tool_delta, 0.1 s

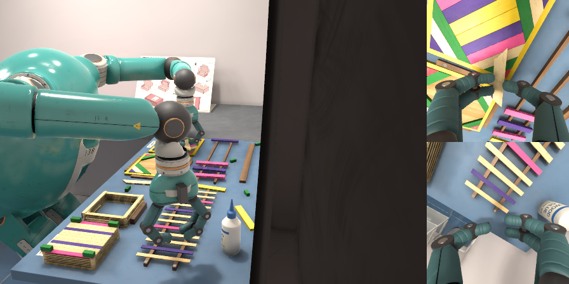R -69 402 555, 1 100 1, 88 -1 48, 20, tips 0 -19 129, 12 18 131, -12 18 131. L -95 432 1150, 0 100 1, 99 0 16, 12, tips 0 16 130, 12 -13 131, -12 -13 131. Base. Camera 1272, 0 34 94, 100 0 0

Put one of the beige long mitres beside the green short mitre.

R500500500500500500501t500500500i500499500m500500500 L486450503501500553488t500497498i500503499m500502499 B500500500
